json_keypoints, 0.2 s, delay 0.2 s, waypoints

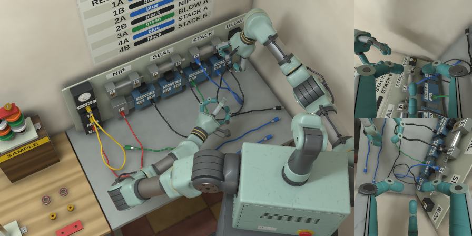R 584 168 342, 10 27 -96, 90 38 20, 41, tips 0 -29 133, 25 14 133, -25 14 133. L 467 186 238, 89 -45 5, -28 -64 -71, 42, tips 0 29 132, 25 -15 133, -25 -14 132. Base. Camera -516 230 1761, 50 7 -86, 12 -99 -1
{"right": {"points": [572.6, 136.0, 457.1, 556.6, 156.2, 335.9, 612.1, 179.6, 348.1], "thumb": [0.0, -28.9, 133.0], "index": [24.7, 14.3, 133.1], "middle": [-24.9, 14.3, 132.6]}, "left": {"points": [360.3, 239.6, 232.0, 458.6, 165.8, 216.0, 476.2, 205.6, 259.8], "thumb": [0.0, 28.8, 132.5], "index": [25.3, -14.5, 132.6], "middle": [-24.8, -14.2, 132.3]}, "base": [0.0, 0.0, 0.000]}

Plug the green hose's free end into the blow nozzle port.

{"right": {"points": [572.1, 140.4, 457.2, 556.1, 160.1, 335.9, 611.7, 183.6, 348.1], "thumb": [0.0, -29.3, 133.1], "index": [24.6, 14.1, 133.1], "middle": [-26.0, 13.7, 132.0]}, "left": {"points": [359.5, 242.9, 231.6, 458.2, 169.5, 215.9, 475.6, 209.8, 259.9], "index": [26.1, -15.2, 132.0], "middle": [-24.6, -14.2, 132.4]}, "base": [-2.0, 37.3, 0.165]}
